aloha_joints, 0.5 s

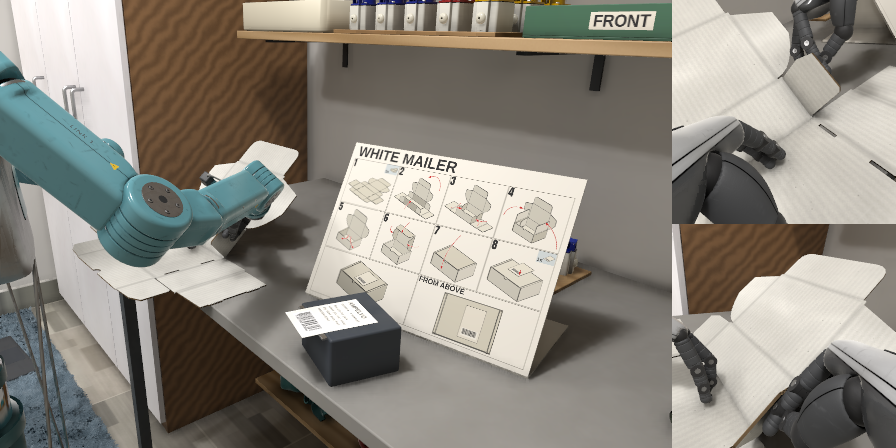R joints 40 35 -45 84 86 -51 -8, 495 -108 865, -25 49 -83, 82 57 8, 0, tips 10 52 117, 19 35 118, 6 56 127. L joints 29 24 -58 111 14 -67 63, 404 7 824, -11 -33 -94, -99 15 6, 95, tips 15 8 124, 21 -102 125, 4 -102 125. Torso joints 335. Base. Camera -27 -1069 1269, 61 72 -33, 77 -64 2
[0.502, 0.416, -1.013, 1.935, 0.250, -1.176, 1.105, 0.99, 0.015, 0.008, 0.124, 0.021, -0.102, 0.125, 0.004, -0.102, 0.125, 0.700, 0.619, -0.789, 1.472, 1.495, -0.883, -0.136, 0.00, 0.010, 0.052, 0.117, 0.019, 0.035, 0.118, 0.006, 0.056, 0.127, 0.335, 0.000, 0.000, 0.000]

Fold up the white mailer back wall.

[0.511, 0.409, -1.016, 1.897, 0.296, -1.174, 1.089, 1.00, 0.015, 0.008, 0.124, 0.021, -0.101, 0.125, 0.002, -0.108, 0.127, 0.760, 0.526, -0.928, 1.555, 1.197, -0.856, -0.149, 0.00, 0.013, 0.050, 0.121, 0.023, 0.044, 0.120, 0.004, 0.047, 0.124, 0.334, 0.000, 0.000, 0.000]
